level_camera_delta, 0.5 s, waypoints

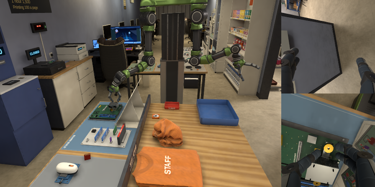R -269 729 1567, 0 100 0, 98 0 21, 32, tips 0 -25 146, 12 24 147, -12 24 146. L 869 501 1477, 65 62 -44, -51 78 35, 126, tips 0 75 145, 12 -74 147, -12 -74 147. Base. Camera 1624, -2 39 92, 100 5 0

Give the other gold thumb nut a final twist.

R499521501500500500480t500513497i500490498m500490498 L500500500500500501500 B500500500
